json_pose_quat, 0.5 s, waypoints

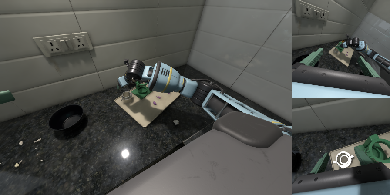R 664 -145 131, 63 14 -76, 21 -98 -1, 80. L 456 181 366, 56 -78 -30, -74 -62 24, 110. Base. Head -27 45. Camera 167 -37 515, 63 -32 -71, -46 -89 0
{"right": {"position": [0.664, -0.145, 0.131], "rotation": [0.040, -0.933, -0.097, -0.343], "gripper": 0.080}, "left": {"position": [0.456, 0.181, 0.366], "rotation": [0.336, 0.756, -0.275, 0.489], "gripper": 0.110}, "base": [0.000, 0.000, 0.000], "head": [-0.473, 0.785]}

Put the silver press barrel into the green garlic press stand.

{"right": {"position": [0.655, -0.142, 0.066]}}
